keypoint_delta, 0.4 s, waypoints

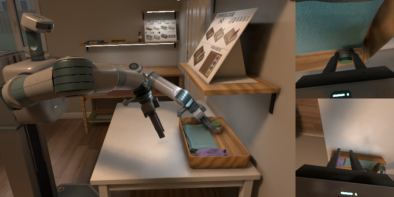R 47 458 839, 37 93 -1, 2 0 100, 39. L 356 563 1062, 69 72 0, 1 0 100, 51. Base. Camera 594, -1 33 94, 100 3 0

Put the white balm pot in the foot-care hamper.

R500500500500500499500500499 L498501500499500531499501468 B500500500
